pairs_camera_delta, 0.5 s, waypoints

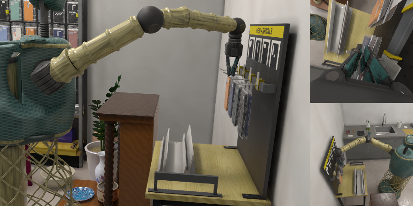R 392 -160 1725, -5 94 33, 100 7 -5, 8. Base. Camera 717, 5 -97 -23

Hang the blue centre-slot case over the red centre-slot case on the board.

position x=-35 y=-41 z=-41 rotation rx=+5.0 ry=+0.7 rz=-4.0 grip=+1 | base forward=+0 left=+0 turn_left=+0.0
